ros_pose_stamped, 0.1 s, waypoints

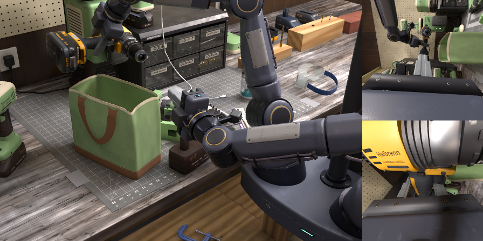R 392 -616 328, 26 -51 -82, 28 85 -44, 44. L 401 -238 322, -21 -97 9, 6 -10 -99, 0. Camera 1023 521 839, -56 -65 -52, -76 64 1
right_pose: {position: {x: 0.3923, y: -0.6164, z: 0.3278}, orientation: {x: 0.105, y: 0.948, z: -0.251, w: 0.164}}
right_gripper: {position: 0.0438}
left_pose: {position: {x: 0.4014, y: -0.2380, z: 0.3225}, orientation: {x: -0.098, y: -0.669, z: 0.735, w: 0.051}}
left_gripper: {position: 0.0000}

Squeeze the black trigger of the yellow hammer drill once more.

right_pose: {position: {x: 0.3804, y: -0.6860, z: 0.3112}, orientation: {x: 0.122, y: 0.946, z: -0.254, w: 0.158}}
right_gripper: {position: 0.0339}
left_pose: {position: {x: 0.4010, y: -0.2385, z: 0.3229}, orientation: {x: -0.095, y: -0.672, z: 0.733, w: 0.052}}
left_gripper: {position: 0.0002}
